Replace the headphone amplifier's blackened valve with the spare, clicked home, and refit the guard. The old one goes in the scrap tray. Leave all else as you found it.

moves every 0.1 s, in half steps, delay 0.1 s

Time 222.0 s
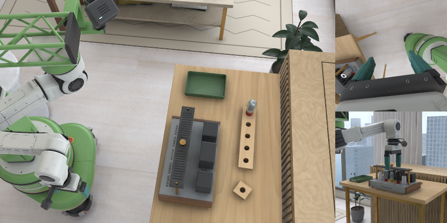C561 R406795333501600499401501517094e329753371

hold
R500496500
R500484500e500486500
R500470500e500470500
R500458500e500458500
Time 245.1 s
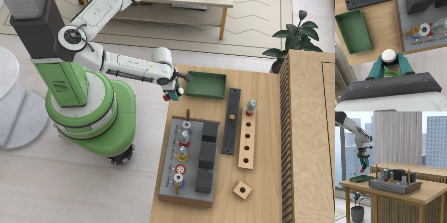C561 R498817445520598496482500402040e413722434

R565538583503500515500
R574536576
R580534572
R584530568e618564498
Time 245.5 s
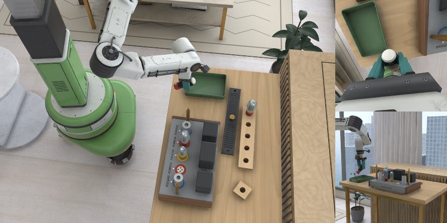C561 R511825463509600498482500402040e442732424

R586526564
R572520553
R552512538
R528506519
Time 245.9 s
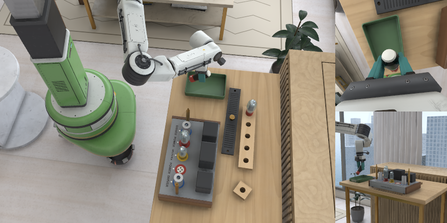C561 R528831477508600498482500402040e466744425

R510502507
hold
hold
R496504500498500490508
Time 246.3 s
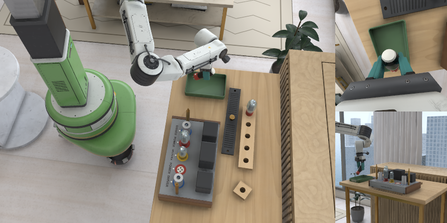C561 R532832480509600498482500402040e471746426

R490510502497500480500
R485516503494500472500
R484516505494500468500
R485516508495498466500
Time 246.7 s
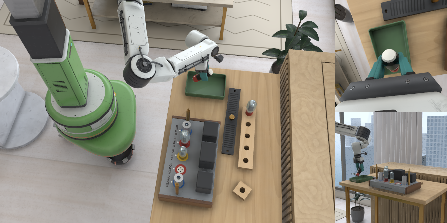C561 R530835480524597495482500402040e464748426

R486516506495498466500
R486518506495500470500
R491518504494500477500
R506518501496500487500
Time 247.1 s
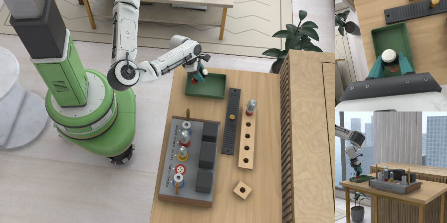C561 R527839481546588492482500402041e449757427

R520518497
R527520496
R528524494
R528524494500500500508
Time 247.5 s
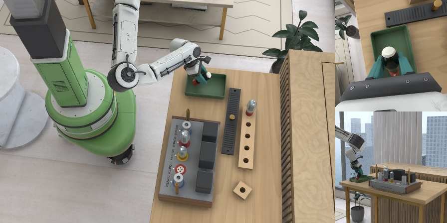C561 R532844480549587491482500402041e449763429

R528524494
R525526495
R521528498e522514505
R515526497
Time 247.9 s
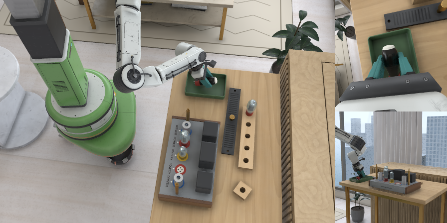C561 R537849479549587491482500402041e453765430

R510520498
R505510498
hold
hold
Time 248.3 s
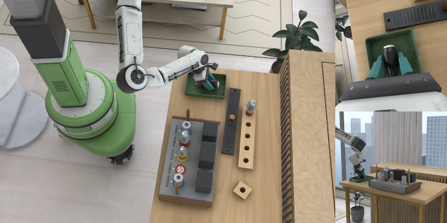C561 R539852479549587491482500402041e455768431

hold
R499500502500500500519
hold
hold
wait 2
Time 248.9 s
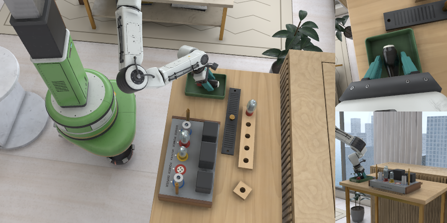C561 R539853479549587491482500402060e455768431

hold
R493486501
R480462503
R477446502501508498500
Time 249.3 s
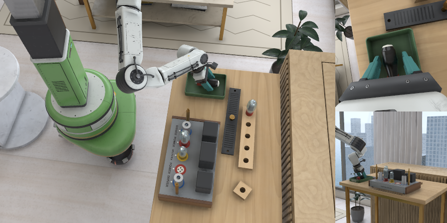C561 R537849480549587491482500402060e454766430

R484444496499520497500
R501448489498530495500
R517452484498536495500
R527456478496538494500e521528511
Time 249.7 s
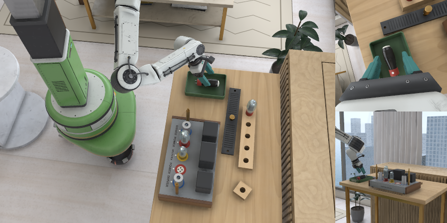C561 R536838478549585481463500407060e450768431

R532460476496536494500
R537466476496536494500
R538470474496536495500
R540474474496536495500
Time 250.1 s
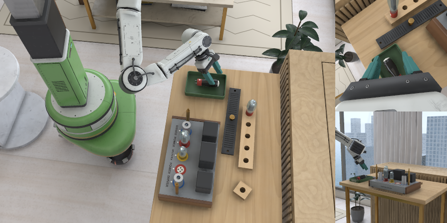C561 R543831473546583468442500418060e455773433

R541478472496536495500e558516514
R543484473496536495500e571496507
R545488474496536495500e577484503
R544492471493536496500e578480506
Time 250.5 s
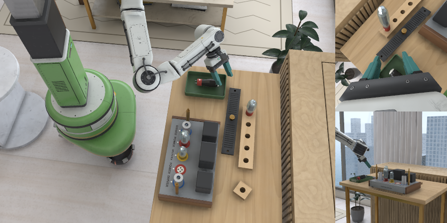C561 R552827467538580454423500437060e468776436

R544496471493536496500e576478510
R544498471495536497500e574476513
R543500473495536497500e573476515
R543500473493534496500e571476519
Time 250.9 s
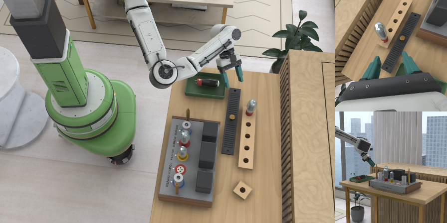C561 R563826460524577441407500463060e488770439

R543502473494534499500e570476522
R543500473494536499500e570474527
R542500474494536499500e568474530
R540500475494534499500e565472531
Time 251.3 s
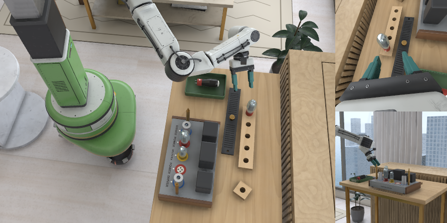C561 R571826455510574433401500485060e499766443

R540498475494534499500e565472535
R536498478494530499500e556478535
R526496484496522500500e542482528
R513498491498514499500e523490516
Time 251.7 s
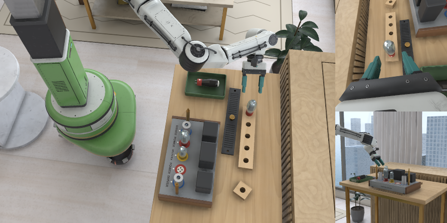C561 R580826450492571430401500511060e515760452

R506498496
R503500499500500500500
hold
hold
hold
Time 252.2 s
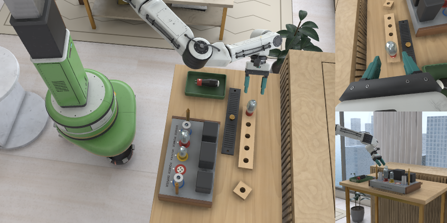C561 R580826449491571430401500513060e516759453

R494516477e498492495
R491534457e497480489
R490540450e497482489
R493540456
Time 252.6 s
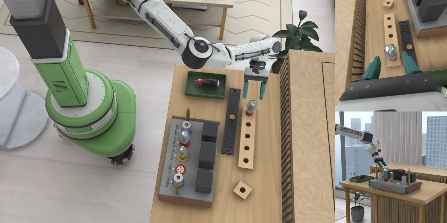C561 R579831443491570430401500513060e516757452

R494534463
R496526473
R498514486
hold
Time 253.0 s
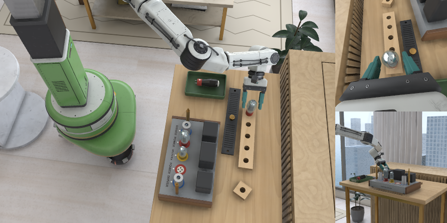C561 R578838437491571430401500513060e515758451

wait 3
R500498500500500500460
R500498500500500500460
R500500500500500500460
hold
hold
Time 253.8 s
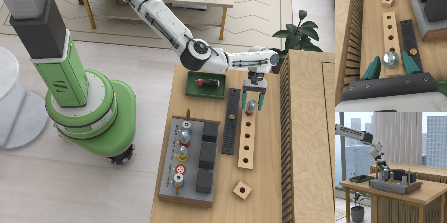C561 R578838436491571430401500513060e514759451

R498498499500500500460
R498498499500500500460
R500498500500500500490
R500496500500500500490
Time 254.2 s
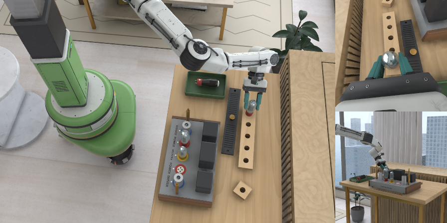C561 R578838436491571430401500513041e514759451

R500480500500500500490
R499460497500498500500
R498442486500490500500
R494430468500482500500
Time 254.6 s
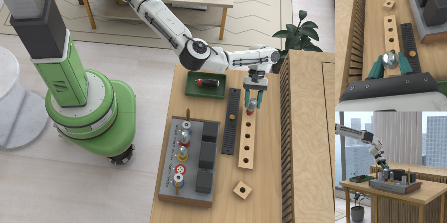C561 R578832436492571430401500511041e514756449

R489424443500476500500
R485424427500470500500
R481428418500468500500
R477432414500466500500
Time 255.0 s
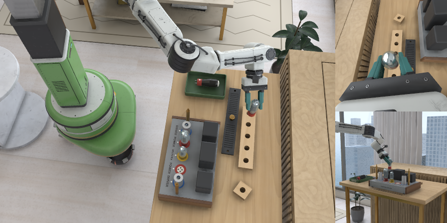C561 R576817423506571429400500492041e503744438

R473434412500466500500
R469436415500468500500
R467438416500468500500
R461442417500466500500
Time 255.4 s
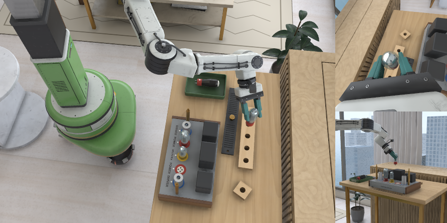C561 R570803404523571433405500468041e484732428

R452446419500466500500
R443450422501468498500
R435454426501468498500
R427460431500466500500
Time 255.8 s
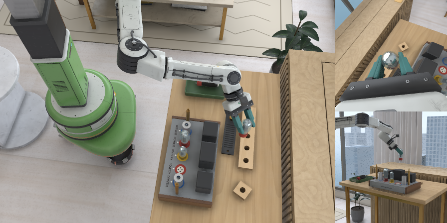C561 R559792387538571441416500446041e461724424

R418468440500466500500e394480509
R410478447500466500500e393488515
R405486458500466500500
R403496466500468500500
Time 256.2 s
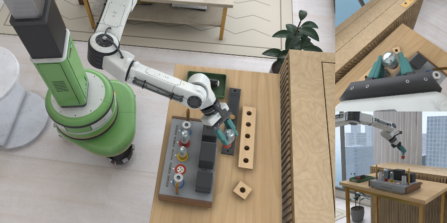C561 R539785374553571454434500425041e433720427

R401504474498468499500
R398512479498466499500
R400530485500464500500
R404548489500464500500
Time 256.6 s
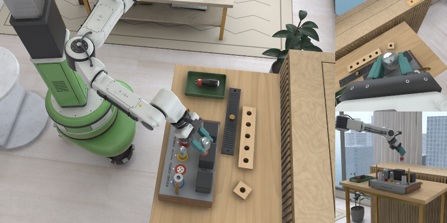C561 R520787369561571465451500413041e416731432

R420570495498466499500
R436586499498466499500
R458596503500466500500
R476598503499470502500
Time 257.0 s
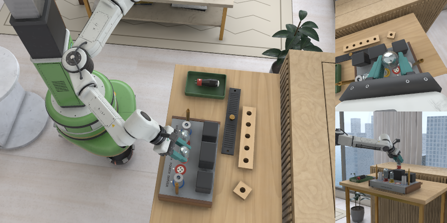C561 R504803368569570482474500403041e407753439

R491582504499478502500
R498560504499488502500
R499532502
hold
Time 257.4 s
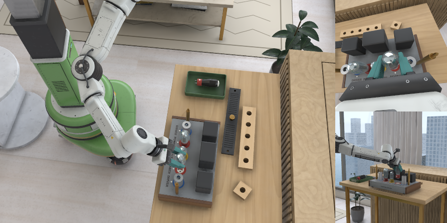C561 R501819369570571491488500401041e413766441

hold
R500498500
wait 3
R500516500
R500530500
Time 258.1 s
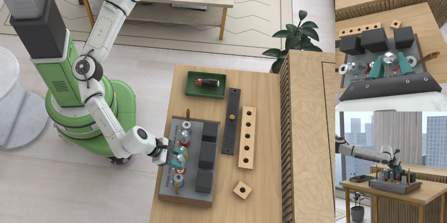C561 R501820369570571491487500401041e413767441

R502532501
R500524500
R500520500
R500518500
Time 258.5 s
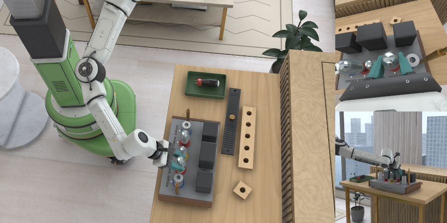C561 R502826369570571491488500401041e415770442

hold
hold
hold
hold
R500508500
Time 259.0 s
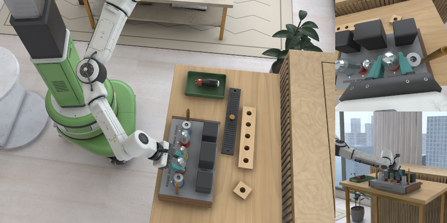C561 R502828369570571491487500401041e416771442

R502516501
R503518499
R504522500500498500500
hold
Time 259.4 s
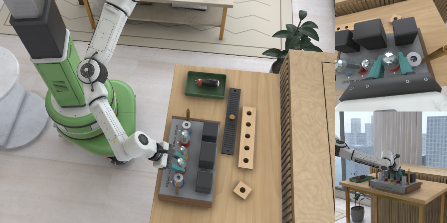C561 R502829369571570492488501401041e417772442

hold
R504522500
hold
R504520500
R503512499
R502506501
R500500500
R500496500
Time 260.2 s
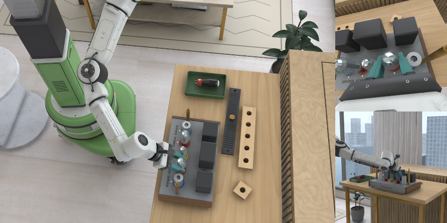C561 R502829369571570492488501401041e417772442

hold
hold
R500496500499500502510
hold
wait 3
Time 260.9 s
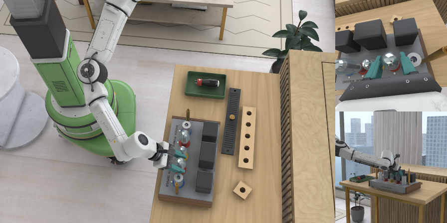C561 R502828369571570492488500401051e416772442

hold
R490492502
R474474502
R465456511500504500500
